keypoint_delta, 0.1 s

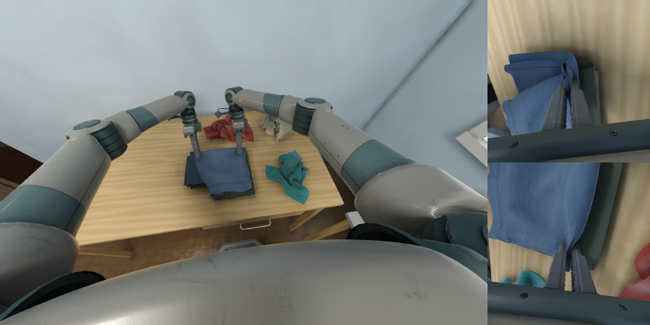R -20 663 493, 6 90 -44, -13 44 89, 9. L -229 663 468, 6 90 -43, -13 43 89, 8. Base. Head -9 57. Camera 1524, 0 84 54, 100 0 0

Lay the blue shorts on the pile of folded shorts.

R500502500500502506501498499 L500502500499497496498501504 B500500500
